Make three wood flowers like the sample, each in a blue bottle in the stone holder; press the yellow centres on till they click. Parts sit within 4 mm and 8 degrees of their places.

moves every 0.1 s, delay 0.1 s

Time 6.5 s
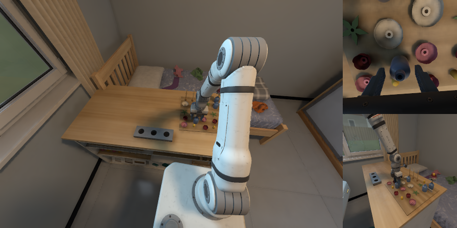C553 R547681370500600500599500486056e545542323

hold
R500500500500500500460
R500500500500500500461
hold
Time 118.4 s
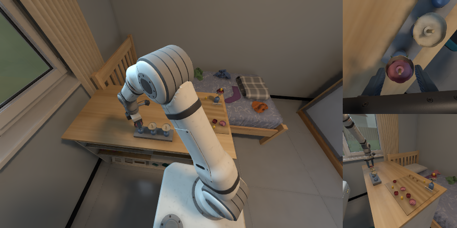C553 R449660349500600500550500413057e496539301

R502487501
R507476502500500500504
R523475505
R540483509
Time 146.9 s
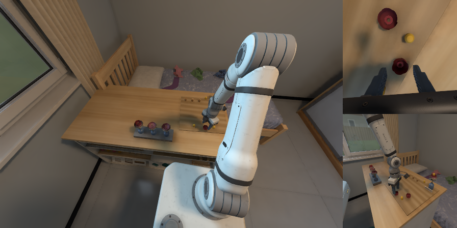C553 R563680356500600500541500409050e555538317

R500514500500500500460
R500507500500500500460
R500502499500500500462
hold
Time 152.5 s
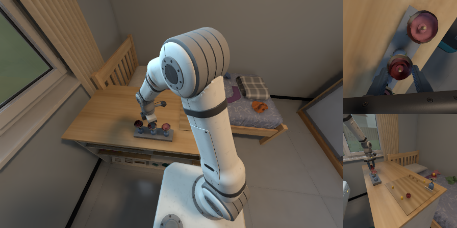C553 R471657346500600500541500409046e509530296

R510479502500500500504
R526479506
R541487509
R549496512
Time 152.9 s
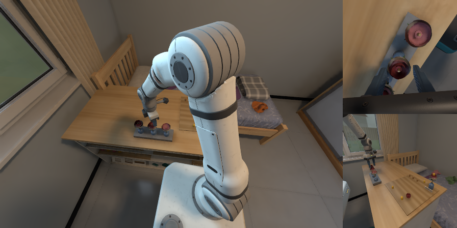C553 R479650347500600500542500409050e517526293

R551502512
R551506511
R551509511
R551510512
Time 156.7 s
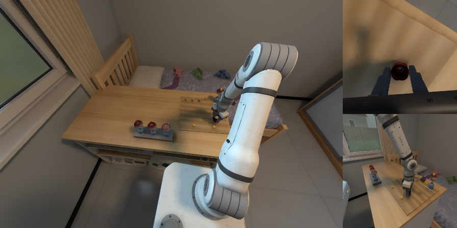C553 R581679369500600500541500409035e563542319

R458474487
R455477486
R454479486
R453480486
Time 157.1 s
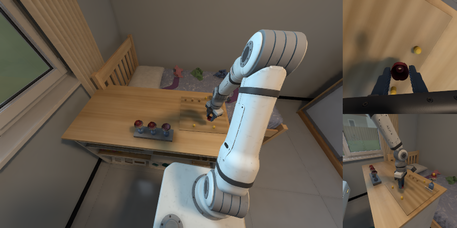C553 R563668363500600500541500409035e552533310

R453482486
R453483486
R452484486
R452484485
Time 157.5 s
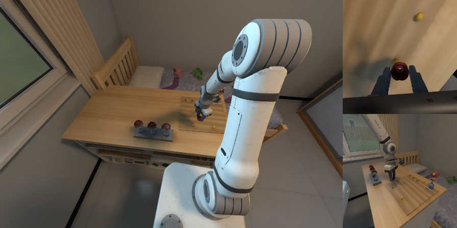C553 R546661359500600500541500409035e544528304

R452484486
R452485486
R451486486
R451487486
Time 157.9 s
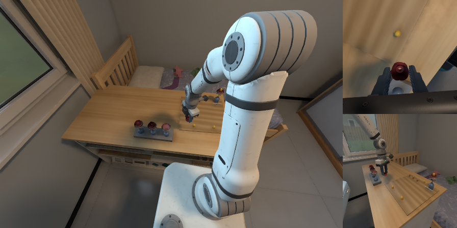C553 R523654352500600500541500409035e533524294

R451489486
R452491486
R459496488
R469500492
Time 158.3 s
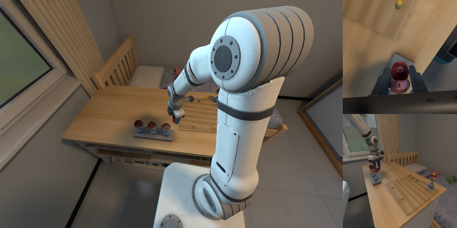C553 R505650347501600500542500409035e528523290

R484502496
R495501499
hold
hold
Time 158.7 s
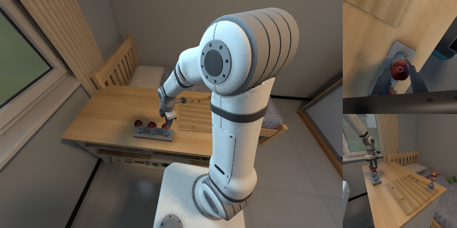C553 R497650345500600499542500409035e524523289

R496502498
R493504496
R491506495
R491506496
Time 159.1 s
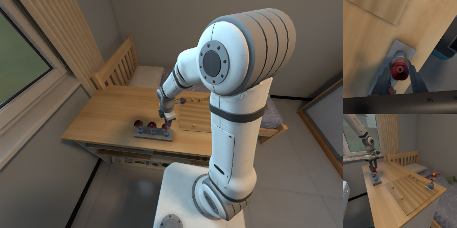C553 R495651344500600500542500409035e523523290

R494506497
R498506499
R500506500
R500505500
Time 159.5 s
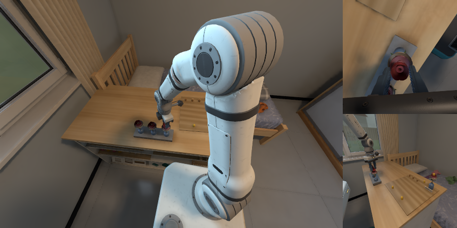C553 R493654343500600499542500409035e521524291

hold
R500501499
hold
R500500500
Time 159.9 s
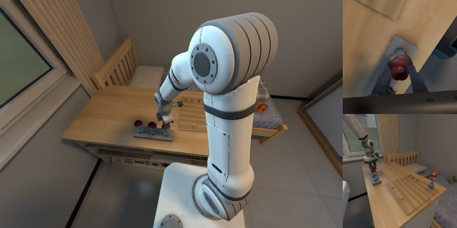C553 R493655343500600500542500409035e521525292

hold
R500504500
R500507500501500500511
R500506500
R500503500
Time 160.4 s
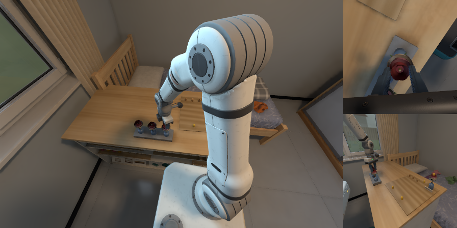C553 R493657343500600500542500409035e520525293

hold
hold
hold
hold
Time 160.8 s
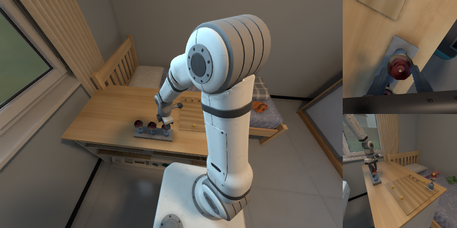C553 R493658343500600500542500409046e520526293

hold
R504491501500500500488
R511484504
R525490509
R537503514
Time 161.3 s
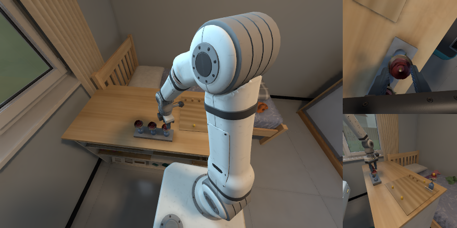C553 R496653344500600501542501409034e524524291

R543513517
R544517517
R543519516
R542521516
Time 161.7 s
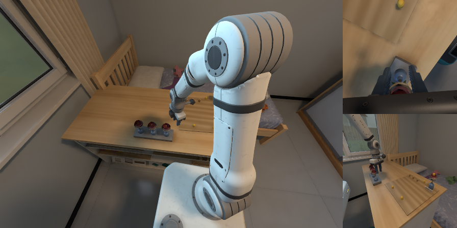C553 R514659350499600500541500409034e530526299

R541523516
R541524515
R540526515
R537526514
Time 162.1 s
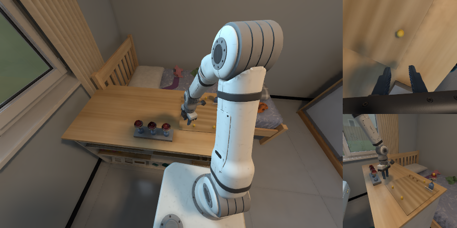C553 R531669357499600500541500409034e538532310

R529525511
R519521507
R510512503
hold
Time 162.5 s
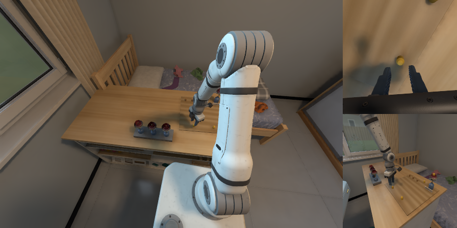C553 R542679361500600500542500409034e542538318

hold
hold
hold
hold
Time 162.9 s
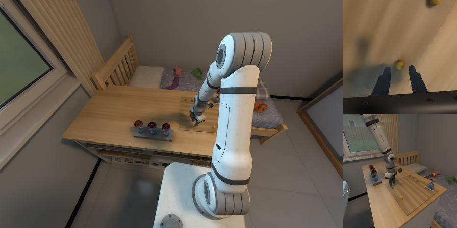C553 R543679361500600500541500409034e542538318

R499511500
R499521500499500500466
R500519500
R500509500
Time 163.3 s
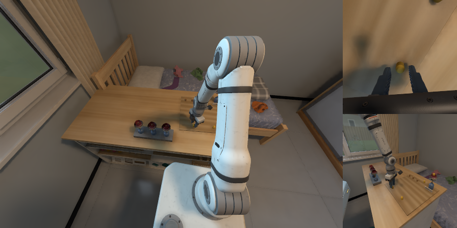C553 R543685360500600499541499409025e542542322

hold
hold
hold
R496487500
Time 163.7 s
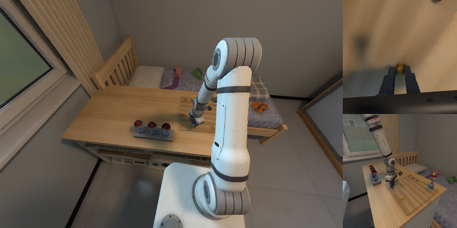C553 R543685361500600499541500409017e542542323

R489475499
R475467496
R463466495
R456467494
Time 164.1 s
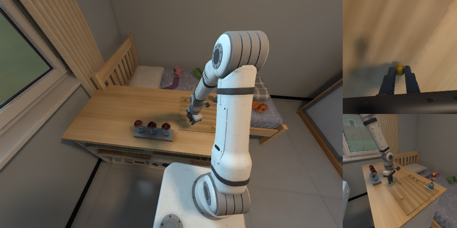C553 R533673360500600500541500409017e537534313

R454469494
R453470494
R452472494
R451473494
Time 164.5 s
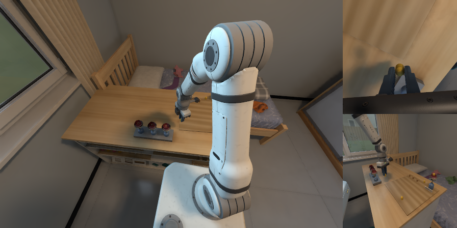C553 R513660358500600500541500409017e528529303

R450475494
R449476494
R449477494
R449479494
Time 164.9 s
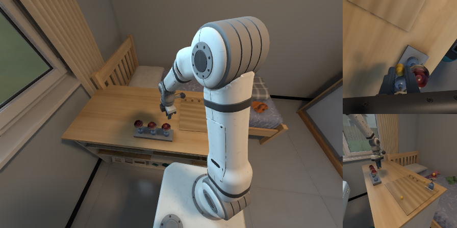C553 R491650355500600500542500409017e521527296

R448481493
R447484493
R446488493
R446496494
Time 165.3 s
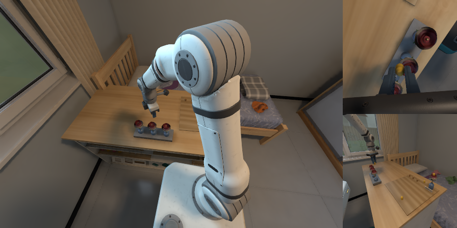C553 R469643353500600499542499409017e512528294

R449505494
R463517495
R479523497501500501500
R492517500
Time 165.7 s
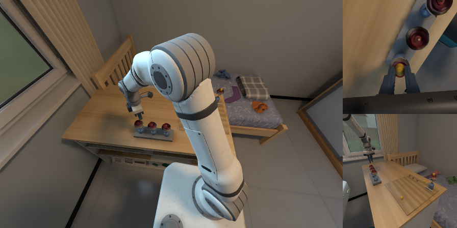C553 R453648351500600500542500409017e503534297

R498506500
hold
hold
R498502498
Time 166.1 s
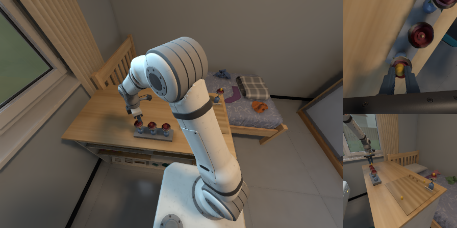C553 R452650351500600500542500409017e502534298

R495504496
R492505495
R492506496
R495506497
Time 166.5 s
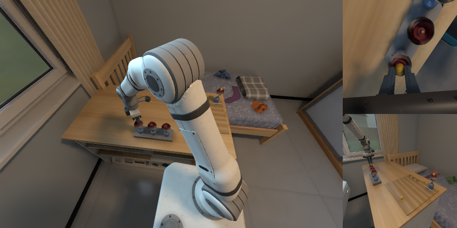C553 R449652350500600500542500409017e500535298

R498506499
R500506499
R501506500
R500503500
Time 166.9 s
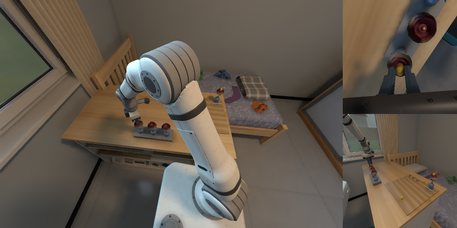C553 R449655349500600500542500409017e499536298

hold
hold
hold
R499500500
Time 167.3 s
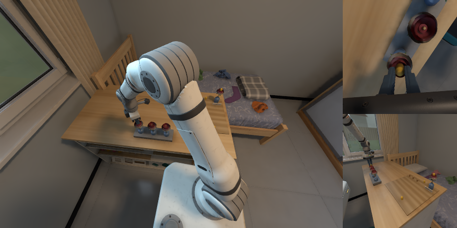C553 R449655349500600500542500409017e498537299

R499501500500500500510
R499501500500500500509
hold
hold
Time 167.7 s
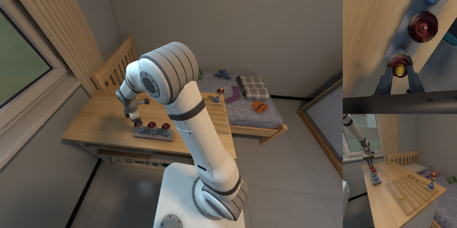C553 R448655349500600500542500409026e498537299

R500498500
R500492500
R500486500
R500489500
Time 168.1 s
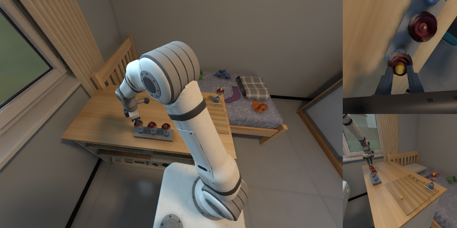C553 R448652349500600500542500409026e499536298

hold
hold
R500500500500500500474
hold
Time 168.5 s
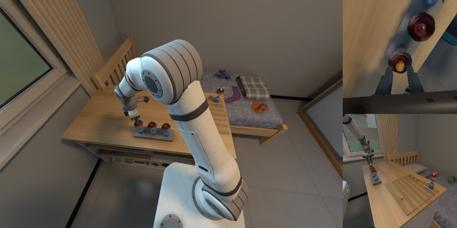C553 R448651349500600500542500409026e499535297

hold
hold
hold
hold
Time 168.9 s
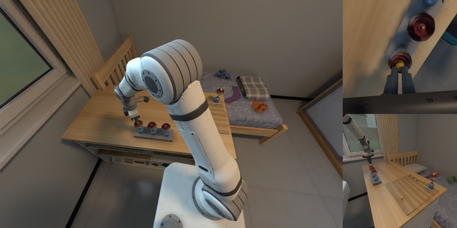C553 R448651349500600500542500409000e499535297

hold
R500502500
R500504500
R500507500
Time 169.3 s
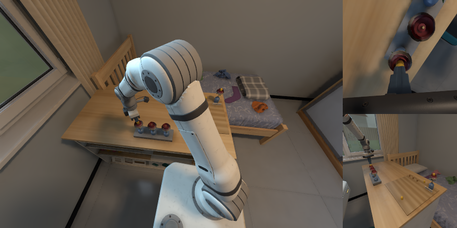C553 R448652349500600500542500409000e499536298

R500508500
R500510500
R500512500
R501511499499500499500
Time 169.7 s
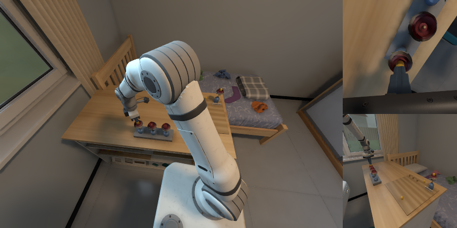C553 R448653350499600501542501409000e499536298

R501510499
R501504499
R501497499499500499526
R501496500
hold
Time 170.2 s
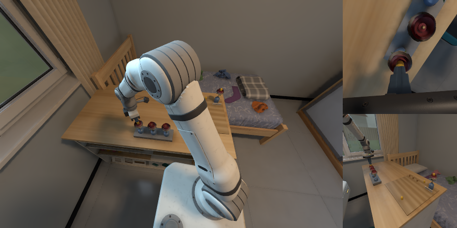C553 R448652349500600500542500409003e499536298

hold
hold
hold
R500500500
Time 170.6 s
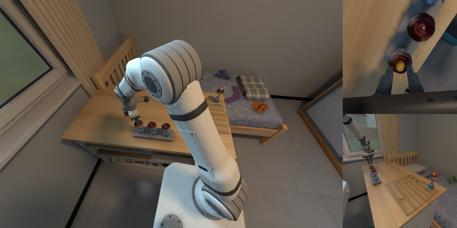C553 R448652349500600500542500409026e499536298

R500506500
R500512500
R500510500
hold
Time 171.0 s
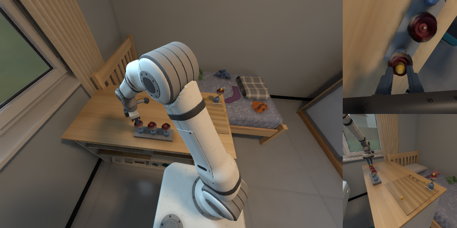C553 R448655349500600500542500409026e498537299

R500500499
R500500499500500500474
hold
R500500500
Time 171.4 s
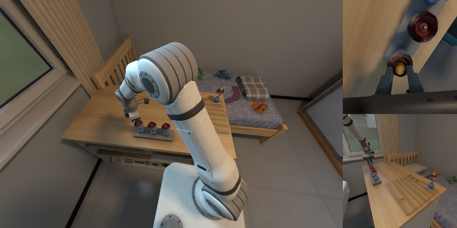C553 R448655349500600500542500409023e498537299

hold
hold
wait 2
R500497500
R500494500
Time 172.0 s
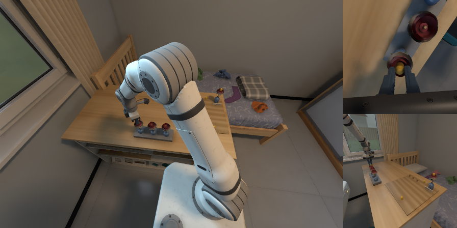C553 R448655349500600500542500409017e498537299

hold
R500498500
hold
hold
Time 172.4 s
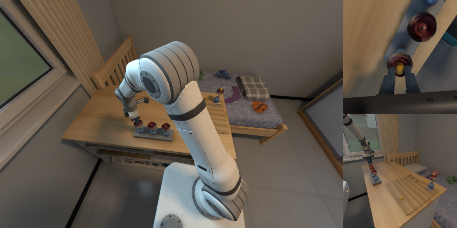C553 R448654349500600500542500409017e498536298

R500502500
R499505500500500500511
hold
R500502499
hold
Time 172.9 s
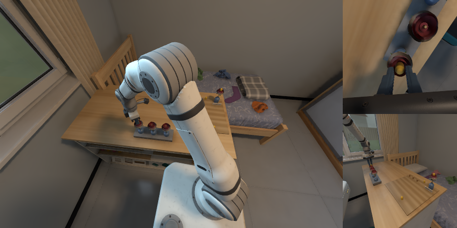C553 R448655349500600500542500409028e498537299

R500500500
hold
hold
hold
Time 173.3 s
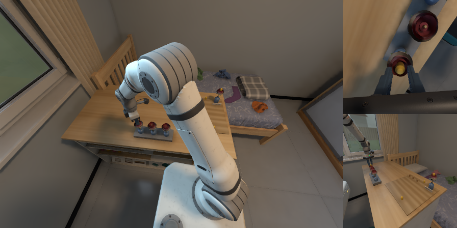C553 R448655349500600500542500409028e498537299

R503488500
R508476500500500500506
R525476502
R543485503
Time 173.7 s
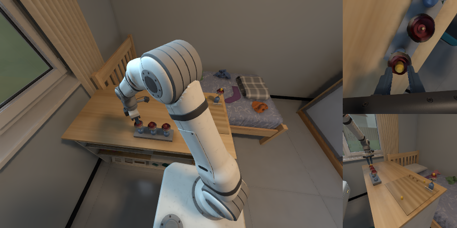C553 R450650349500600500542500409028e500535297

R553494505
R555500504500500500500
R554505504
R554507504
